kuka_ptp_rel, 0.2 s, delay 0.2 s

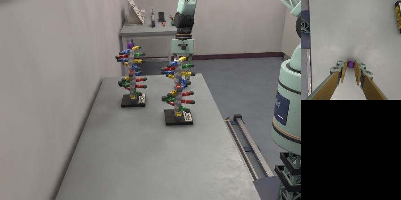R joints 47 49 118 26 22 33, 505 -425 34, 4 19 -98, 97 -24 0, 25. Torso joints 149. Camera 679 1141 645, 1 -91 -41, -100 1 -4

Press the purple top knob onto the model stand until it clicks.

PTP_REL {A1 -0.38, A2 -1.44, A3 0.67, A4 -0.60, A5 0.61, A6 1.04}
GRIP(0.0)
